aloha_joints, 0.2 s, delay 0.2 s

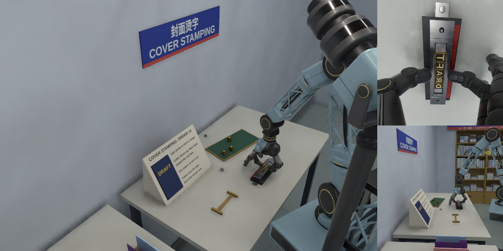R joints 18 13 16 136 -7 31 -19, 489 -23 36, 1 0 -100, 92 38 1, 28, tips 0 -28 158, 30 95 176, 0 23 161, -30 95 176. Torso joints 404. Base. Camera -398 897 1067, 74 -41 -53, -49 -87 -2
[0.311, 0.220, 0.282, 2.377, -0.126, 0.541, -0.323, 0.18, 0.000, -0.028, 0.158, 0.030, 0.095, 0.176, 0.000, 0.023, 0.161, -0.030, 0.095, 0.176, 0.404, 0.000, 0.000, 0.000]

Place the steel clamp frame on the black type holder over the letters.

[0.304, 0.237, 0.275, 2.381, -0.137, 0.520, -0.312, 0.09, 0.000, -0.021, 0.155, 0.030, 0.096, 0.176, 0.000, 0.014, 0.156, -0.030, 0.095, 0.176, 0.404, 0.000, 0.000, 0.000]
